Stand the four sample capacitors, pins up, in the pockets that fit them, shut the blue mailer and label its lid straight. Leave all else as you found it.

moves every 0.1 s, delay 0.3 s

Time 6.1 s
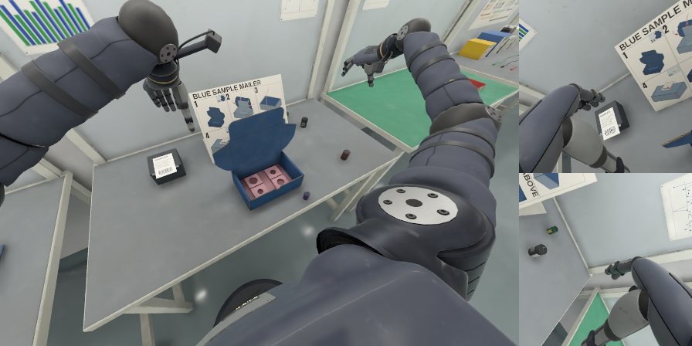C552 R602579432529588538432491573096t515488623i523606624m506606625r490540566l478539560e606558322 L452570353500600500555500416096t515512623i521394624m504394625r487393622l472396602e411544275

hold
hold
R500498499
B504500503
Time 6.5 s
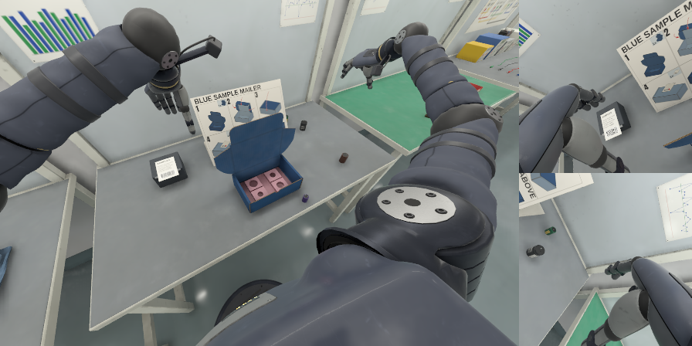C552 R602581432529588538432491573096t515488623i523606624m506606625r490540566l478539560e606558322 L452571353500600500555500416096t515512623i521394624m504394625r487393622l472396602e411545275

B516500512
B532501524
R494502505 L495503504 B545501534
B553502539
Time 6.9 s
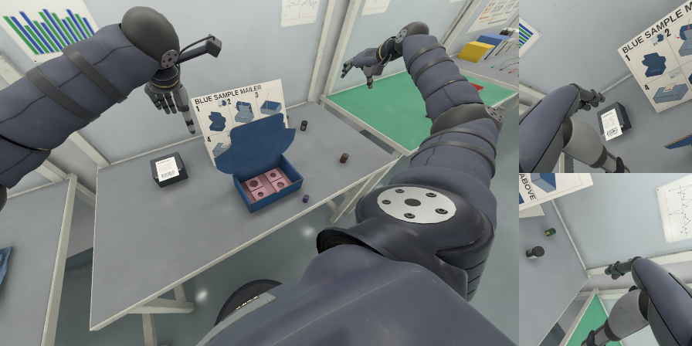C552 R602581432528588538432491572096t515488623i523606624m506606625r490540566l478539560e606558321 L452571353500600500555500416096t515512623i521394624m504394625r487393622l472396602e411545276

R495501503 B553502540
B547502535
B534501524
B518500512
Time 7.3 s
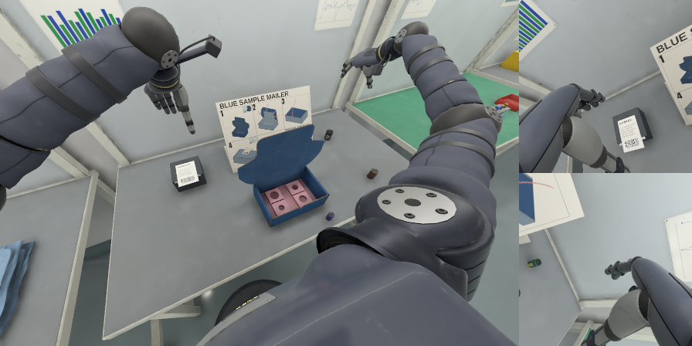C552 R602581432529588538431491572096t515488623i523606624m506606625r490540566l478539560e610558317 L452572352500600500555500416096t515512623i521394624m504394625r487393622l472396602e414545274

R506497495 L505497496
hold
L503498497
hold
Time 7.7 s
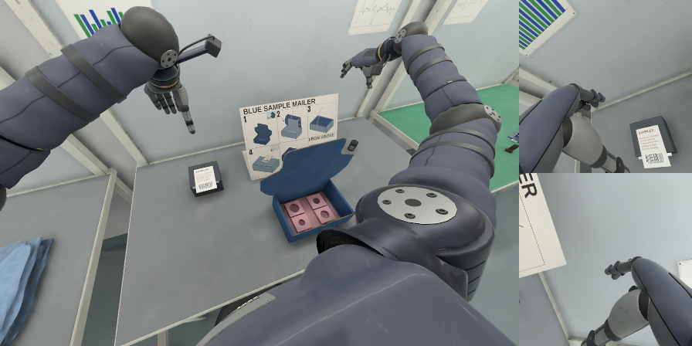C552 R602581432529588538432492572096t515488623i523606624m506606625r490540566l478539560e607558320 L452572352501600500555499416096t515512623i521394624m504394625r487393622l472396602e412545274

hold
hold
hold
R501499498
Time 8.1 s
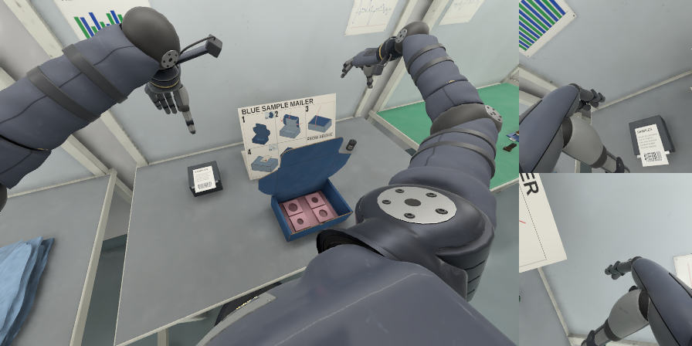C552 R602581432529588538432491572096t515488623i523606624m506606625r490540566l478539560e606558322 L452571353500600500555500416096t515512623i521394624m504394625r487393622l472396602e411545275

hold
hold
R501514502t500505501i500491501m500494500
R503529503t500512501i500485501m500488500
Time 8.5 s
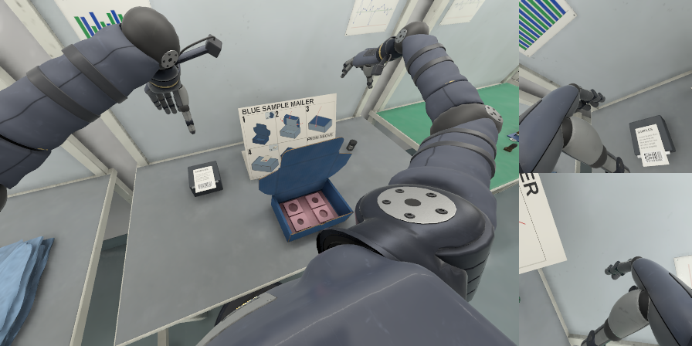C552 R602581432529588538432491572096t515488623i523606624m506606625r490540566l478539560e606558322 L452571353500600500555500416096t515512623i521394624m504394625r487393622l472396602e411545276

R507541503t500512501i501486500m500488500
R509547504t500513500i501489500m500488500
R508551504t500512500i500489500m500488500
R505553503t500512500i500494500m500488500
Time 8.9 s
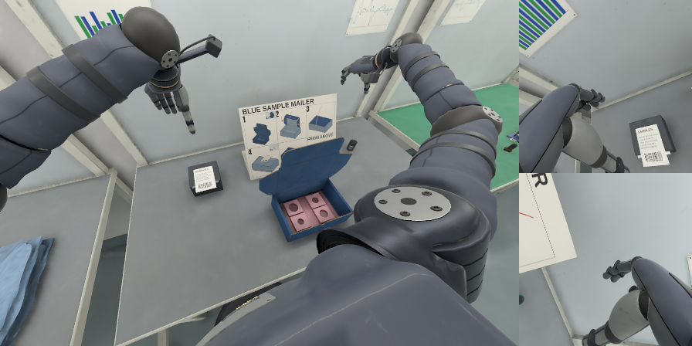C552 R603589433529588538431491572084t515496624i523593625m506597625r490540566l478539560e607559321 L452571353500600500555500416096t515512623i521394624m504394625r487393622l472396602e411545275

R501553501t500505500i500495500m500495500
R498552499t500504500m500496500
R494548498t500504500i500497500
R491544498t501516498i499492499m500492498r500500497l501501498
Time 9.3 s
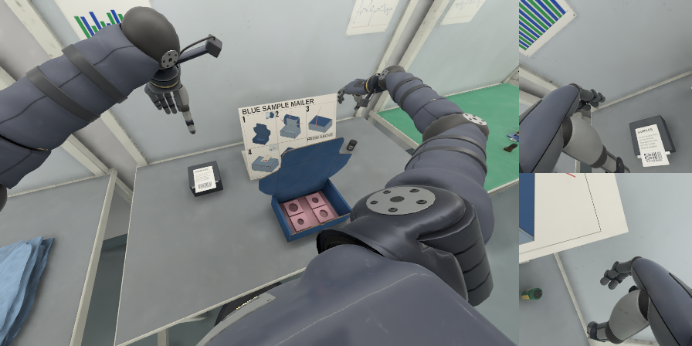C552 R606611434529588538432491572056t515511624i524582625m506583625r490540566l478539560e606564321 L452571353500600500555500416096t515512623i521394624m504394625r487393622l472396602e411545275

R492535498t500503500i500498500m500498500r500500499l500501500
R494526498t500497500i500502500m500501500r500500501
R497513499l500500501
R499504499r500500501
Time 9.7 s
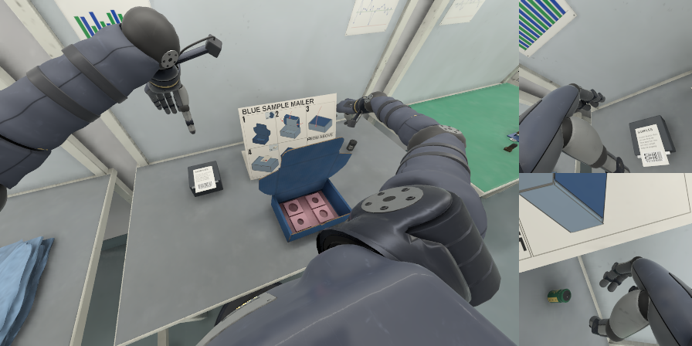C552 R603631434529588538432491572041t516521624i523576625m506577624r490540565l479539559e603572323 L452571353500600500555500416096t515512623i521394624m504394625r487393622l472396602e411545275

hold
hold
hold
hold
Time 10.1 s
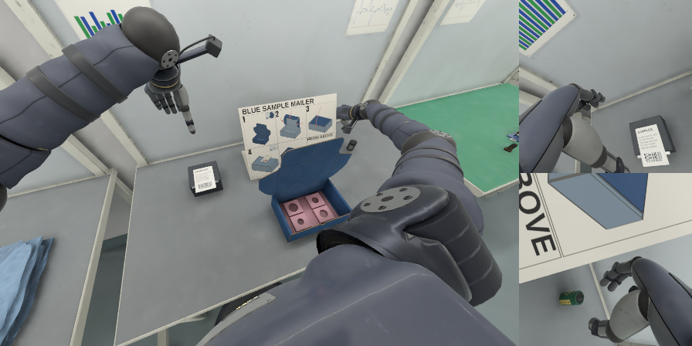C552 R602636433529588538432491572050t515515624i524579625m506580625r490540566l479539560e601575323 L452571353500600500555500416096t515512623i521394624m504394625r487393622l472396602e411545275

R496510501t500509500i500492500m500492500
R493521502t500513500i500488500m500488500
R493525501t500512500i500488500m500488500
R497522499t500510500i500488500m500488500
R499517498t500500499i500499500m500499500
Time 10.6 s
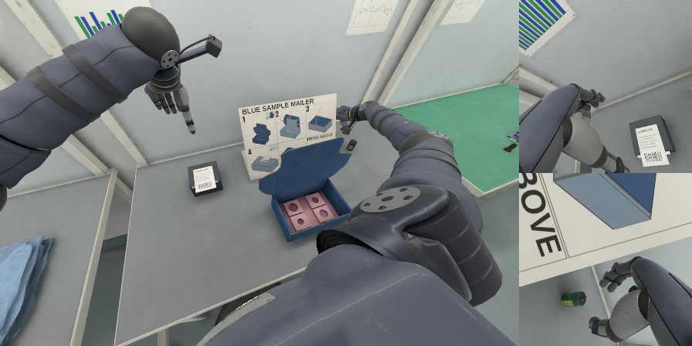C552 R601639434529588538432491572042t515519624i524575625m506576625r490540566l479539560e601576324 L452571353500600500555500416096t515512623i521394624m504394625r487393622l472396602e411545276

R500512499t500506498i499497499m500497499r500500498l500500499
R499506499t500499500i500499500m500499500r500500499
Rt500506499i500495499m500495499r500500499
Rt501507499i500496499m500495499r500501498l500500498
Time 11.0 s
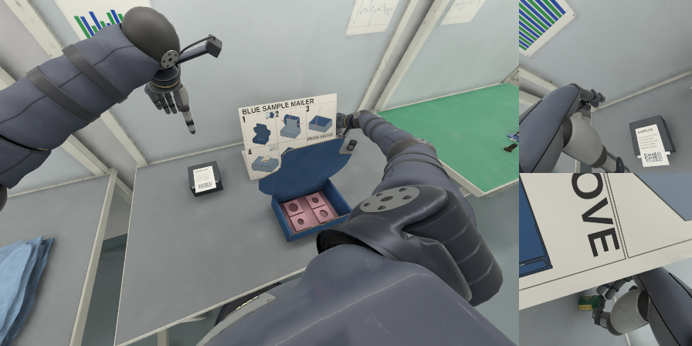C552 R600648434529588538432491572022t515528624i524565625m506565625r490540566l479539560e597582324 L452571353500600500555500416096t515512623i521394624m504394625r487393622l472396602e411545275

Rt501508498i499496499r500500497
R500499500t501509498m500494498r500500497l501500497
R501486500499501500500t501510498i499496499r500500497e507487500
R503471500t501511497m500493498r500500497l501501498e514477498
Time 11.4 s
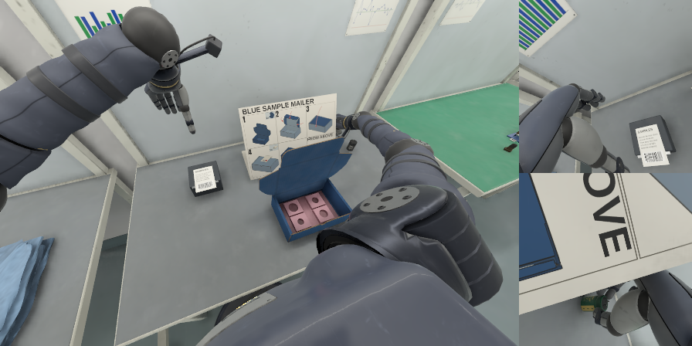C552 R600648434529588538432491572018t515530624i524561625m506564625r490541564l478539558e596583325 L452571353500600500555500416096t515512623i521394624m504394625r487393622l472396602e411545275

R509456500500500499500i500495499r500500497l500501498
R512450497499498499500t500510498i500496499l500500498
R515446494498496499500r500501497l500500498
R515448490498494499500l500501498
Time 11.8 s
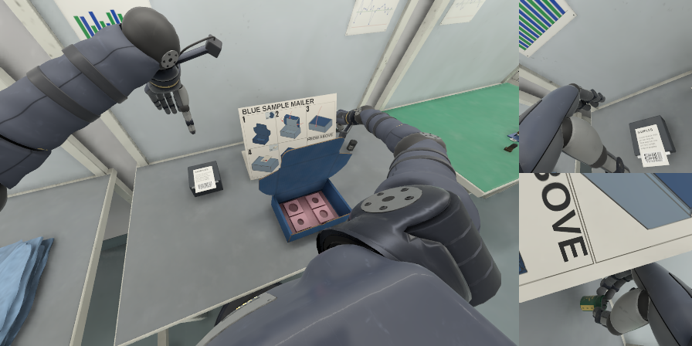C552 R601641433529588537432492573017t516531624i523561625m506564625r490540560l479540555e599578324 L452571352500600500555500416096t515512623i521394624m504394625r487393622l472396602e411545275

R515450484498493499500t501511497i499496499l500501498
R515452478498492499500t501511496i499495498m500493497r499501499
R512455471498491499500t501512496i499494498m500492497l500501499
R509458464498490499500t501512496m500491496r499501499
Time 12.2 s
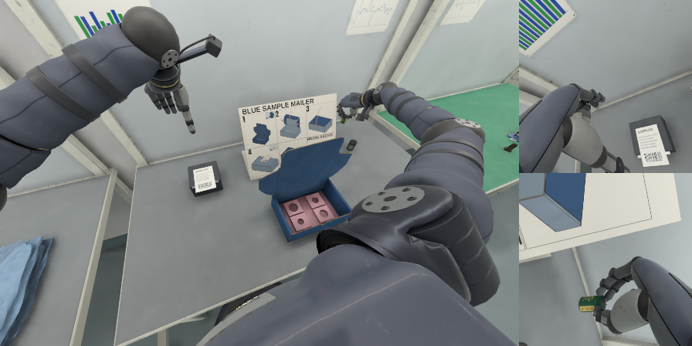C552 R607619430529588537427495568015t515532624i524561625m506563625r490541557l479541552e606566321 L452571353500600500555500416096t515512623i521394624m504394625r487393622l472396602e411545275

R506464458498489499500t502514496i499493498m499490496r500501499e516451470
R503470454497488499500r500501499
R499477451497488500500
R497483448498489500500e514477458
